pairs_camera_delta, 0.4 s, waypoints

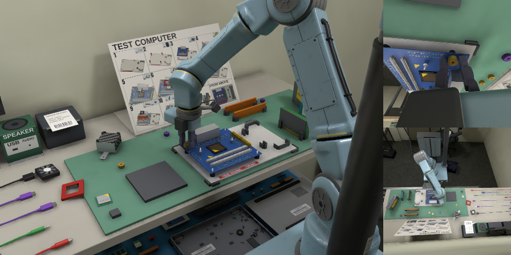R -5 44 1064, 2 86 50, -76 -31 57, 22. Base. Camera 625, -2 -86 -50

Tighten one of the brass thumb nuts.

position x=+2 y=-4 z=+7 rotation rx=-0.9 ry=-43.0 rz=-25.0 | base forward=+0 left=+0 turn_left=+0.0
